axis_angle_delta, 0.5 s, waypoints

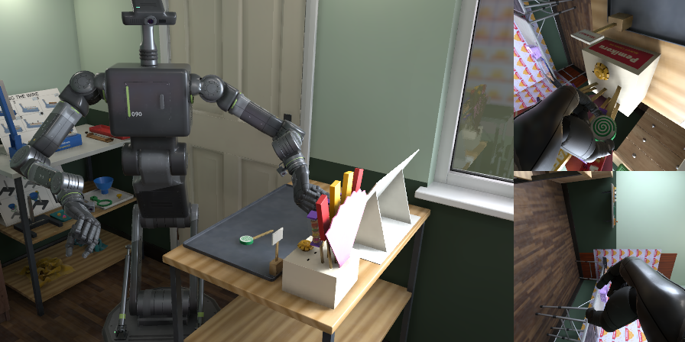R 601 -119 133, 72 -19 -67, 38 91 15, 22, tips 15 21 125, 15 73 126, 6 43 74, -10 40 66, -21 39 60. L 487 568 205, 29 84 -45, -72 51 47, 26, tips 16 -18 125, 15 -73 125, 6 -44 69, -10 -41 61, -21 -40 55. Base. Camera 1742 286 789, -94 6 -35, 6 100 2

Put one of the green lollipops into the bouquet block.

right position: 0.0 0.0 0.0; gripper: 2.2; thumb: 0.0 -0.1 0.0; index: 0.0 0.0 0.0; middle: 0.0 0.0 0.0; little: 0.0 0.0 0.0
left position: 1.2 -0.8 -3.4; gripper: 1.1; thumb: -0.1 -0.5 -0.1; index: 0.0 0.5 -0.1; middle: 0.0 0.0 0.1; ring: 0.0 0.0 0.0; little: 0.0 0.0 0.0
base: 0.0 0.0 0.0
